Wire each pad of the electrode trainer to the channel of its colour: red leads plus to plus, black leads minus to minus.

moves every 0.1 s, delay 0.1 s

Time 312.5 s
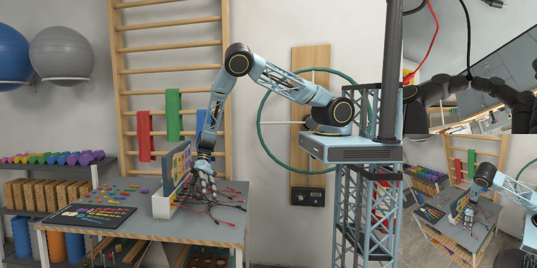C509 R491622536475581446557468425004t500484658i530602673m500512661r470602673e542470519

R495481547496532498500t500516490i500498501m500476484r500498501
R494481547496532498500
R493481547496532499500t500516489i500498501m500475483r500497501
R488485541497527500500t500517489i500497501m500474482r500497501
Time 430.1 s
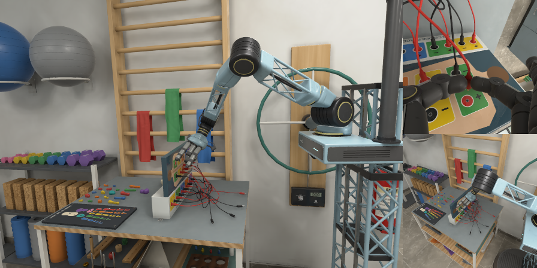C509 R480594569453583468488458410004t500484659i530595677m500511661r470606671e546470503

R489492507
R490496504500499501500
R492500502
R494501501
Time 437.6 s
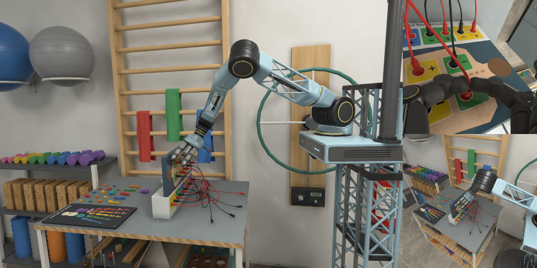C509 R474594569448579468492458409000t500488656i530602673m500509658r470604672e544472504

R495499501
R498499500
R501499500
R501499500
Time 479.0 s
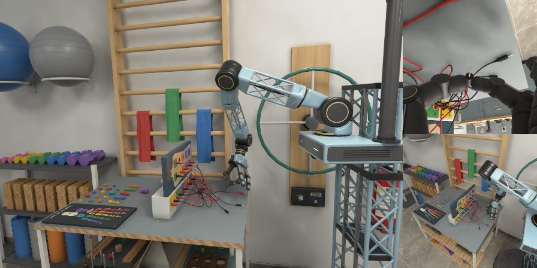C509 R544639597464584460562489422004t500484658i530595676m500512661r470606672e535489565

R508535500500507500500e493531512
R503523500
R501513499
R500507500t500507496m500489494
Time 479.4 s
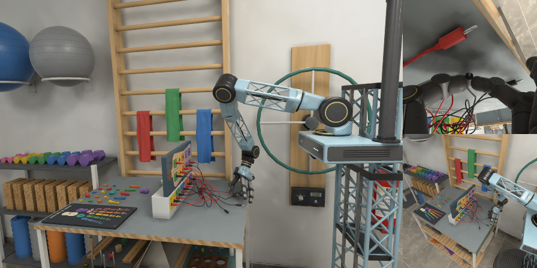C509 R547652596461584463555489417004t500484658i530595676m500512661r470608671e533500569

R500503500t500502499m500497499
Rt500499500m500500501
Rm500501500
Rt500498500
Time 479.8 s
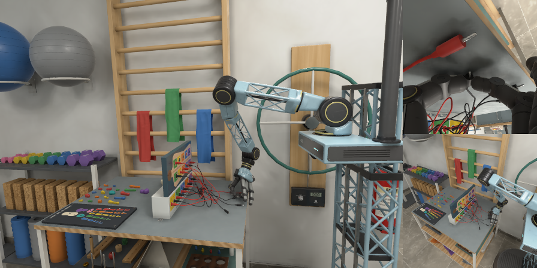C509 R547653596461584463555490417005t500484658i530595676m500512661r470608671e533500569

Rt500498500m500502500
Rt500496500m500504500
R500500501500501500500t500495500i500511495m500508500r500506496
Rt500497500i500520489m500506499r500511491
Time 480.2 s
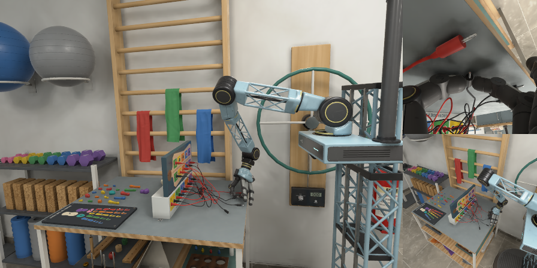C509 R547653596461584463555490417008t500482658i530595676m500514661r470608671e533500569

Rt500498500i500520489m500503499
Rt500499500i500517488r500506495
Ri500512491m500499500r500506495
Ri500506495r500513489
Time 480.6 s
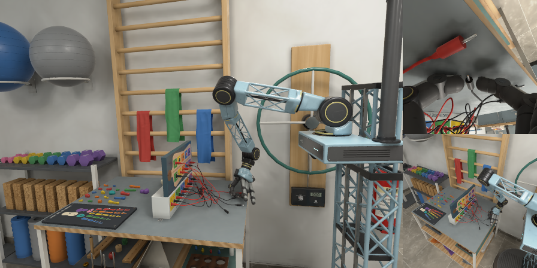C509 R547653596461584463555490417016t500479657i530618663m500519660r470613667e533500569

Rt500500501i500508493
Ri500504496
Rr500505496
R500496499500498500500t500501500i500501499r500504496
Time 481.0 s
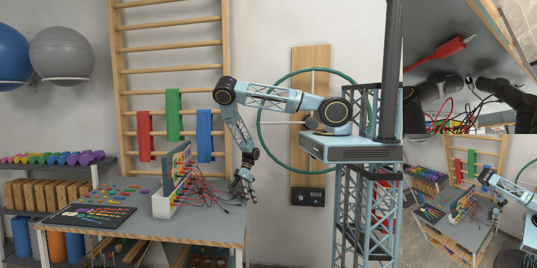C509 R547653597461584464555490417016t500479658i530624658m500518660r470622660e533500569

R500489499500496500500r500503497
R499479499501490499500r500501499
R499470499501481499500i500504496
R498467498501472499500i500503497
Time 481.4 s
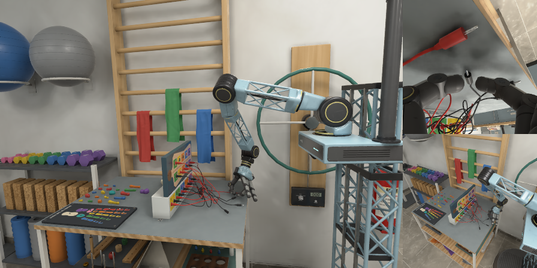C509 R547647596465585461562490422015t500480658i530622659m500518660r470625657e534494565

R497468498500467499500
R497471498501464499500i500504496e499488473
R497473498501463499500i500504496
R497475497501462499500
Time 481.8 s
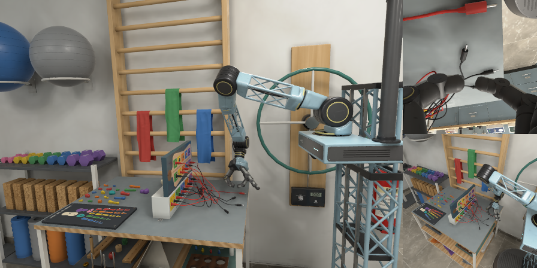C509 R547635595486586451590490458015t500480658i530622659m500518660r470624657e534488556

R497475498501462499500
R497475498502463499500
R497474497502463500500e502489465
R497475497502463500500
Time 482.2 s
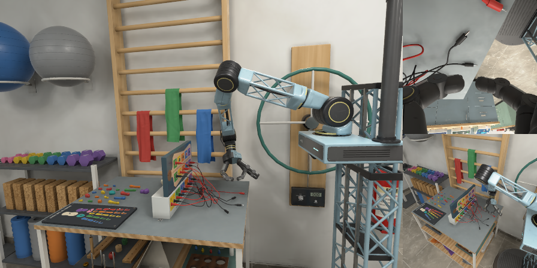C509 R546625595512587452599490508015t500480658i530622659m500518660r470624657e535483544

R497475497501463500500
R496475497501463500500
R497475497501463500500
R497478497502463500500
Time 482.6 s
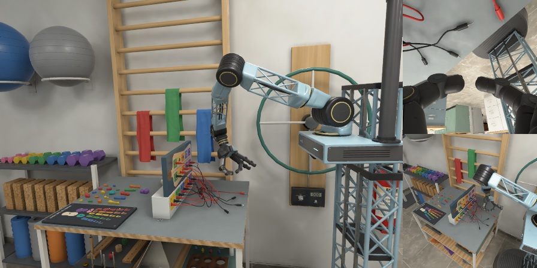C509 R546616594531588464586490550015t500480658i530622659m500518660r470624657e536478534

R497483497502463500500e510488463
R497496497501463501500e508494465
R497510497501463501500
R497523497501463501500
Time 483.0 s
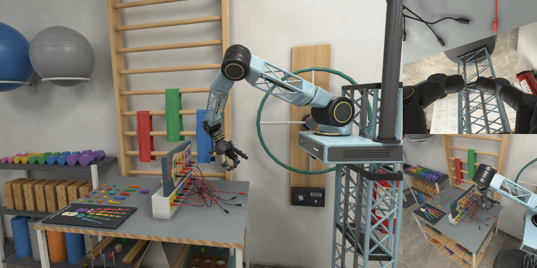C509 R545609593543589485550490586015t500480658i530622659m500518660r470624657e540473520

R497530497501463501500
R497533496501463501500
R497534496501464502500
R498534496500464502500
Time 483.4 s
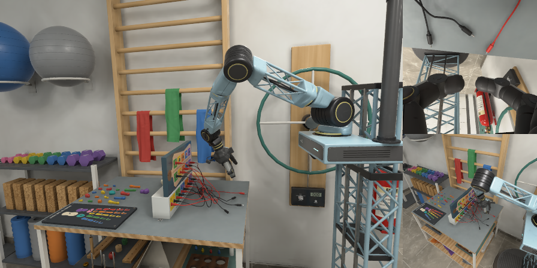C509 R544622593543589512494490599015t500480658i530622659m500518660r470624657e541476509

R498534497500464502500
R498532498500466502500
R498529497500469502500
R499522498500476502500
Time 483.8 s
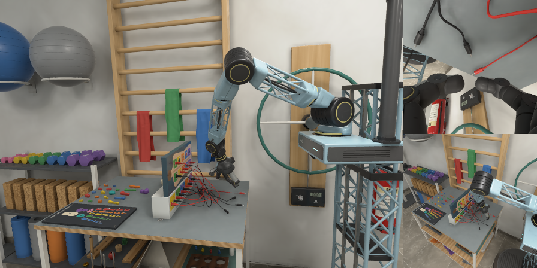C509 R542635592531590529448490585015t500480658i530622659m500518660r470624657e540478508

R499515498500484502500
R500508499500492501500
hold
hold
